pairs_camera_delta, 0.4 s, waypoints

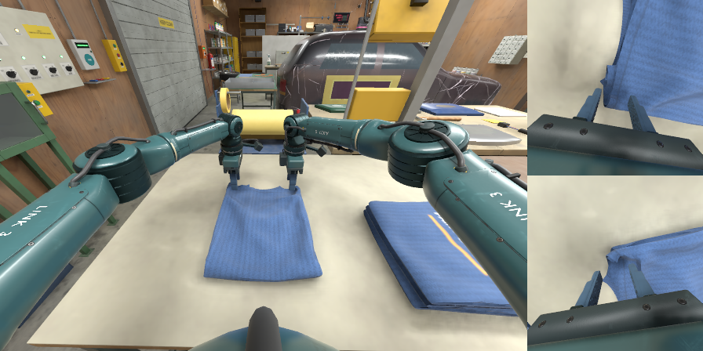R 98 23 629, 1 81 58, -1 58 -81, 48. L -101 22 636, -1 82 58, -2 58 -82, 48. Base. Head 0 36. Camera 1261, 0 -81 -59

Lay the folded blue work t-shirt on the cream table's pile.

R: position x=+0 y=-1 z=-23 rotation rx=+0.1 ry=-0.3 rz=+0.7 | L: position x=+0 y=-1 z=-23 rotation rx=+0.3 ry=-0.3 rz=-0.3 | base forward=+0 left=+0 turn_left=+0.0 | head pan=-0.2 tilt=+0.1
